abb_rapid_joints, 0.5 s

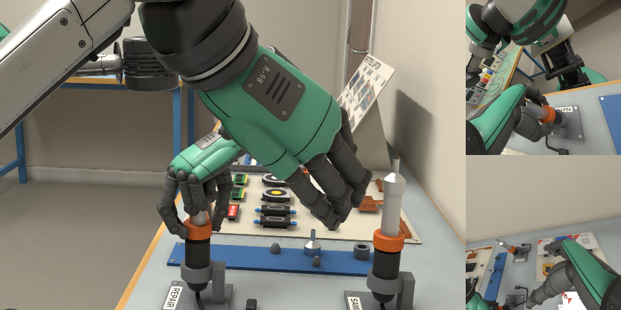R joints 66 62 -22 110 -96 85 -101, 537 -227 271, 4 75 -66, 88 -34 -33, 96, tips 15 -12 123, 21 106 124, 4 106 125, -13 107 122, -28 104 102. L joints 104 19 -88 78 128 -98 -97, 448 -1 116, 1 -1 -100, 94 35 0, 31, tips 14 -23 124, 24 -69 126, 6 -68 125, -10 -43 56, -22 -42 51. Torso joints 180. Camera 478 -702 402, 2 96 -26, 100 -2 2
T_ROB_R: MoveAbsJ [66.1,61.8,-21.6,109.7,-95.9,85.5,-100.6], vmax, fine, tool0;
T_ROB_R: g_MoveTo 96.0;
T_ROB_R: Set_thumb [14.9,-12.0,123.1];
T_ROB_R: Set_index [21.1,105.6,124.2];
T_ROB_R: Set_middle [3.9,106.3,125.3];
T_ROB_R: Set_ring [-12.5,106.7,121.6];
T_ROB_R: Set_little [-28.1,104.4,102.2];
T_ROB_L: MoveAbsJ [103.6,19.0,-88.4,77.8,127.6,-97.9,-97.3], vmax, fine, tool0;
T_ROB_L: g_MoveTo 30.7;
T_ROB_L: Set_thumb [14.2,-22.8,123.8];
T_ROB_L: Set_index [23.9,-68.5,125.5];
T_ROB_L: Set_middle [6.4,-68.4,125.3];
T_ROB_L: Set_ring [-10.1,-43.4,55.6];
T_ROB_L: Set_little [-22.1,-42.0,50.8];
Set_torso [179.7];

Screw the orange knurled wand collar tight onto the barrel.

T_ROB_R: MoveAbsJ [66.2,61.7,-21.7,109.6,-96.0,85.5,-100.6], vmax, fine, tool0;
T_ROB_L: MoveAbsJ [111.1,5.7,-98.9,69.0,125.8,-114.3,-137.1], vmax, fine, tool0;
T_ROB_L: g_MoveTo 15.8;
T_ROB_L: Set_thumb [16.5,-34.2,121.7];
T_ROB_L: Set_index [22.9,-60.0,123.5];
T_ROB_L: Set_middle [6.4,-61.8,123.3];
T_ROB_L: Set_ring [-10.4,-42.8,55.8];
T_ROB_L: Set_little [-21.6,-41.6,50.8];
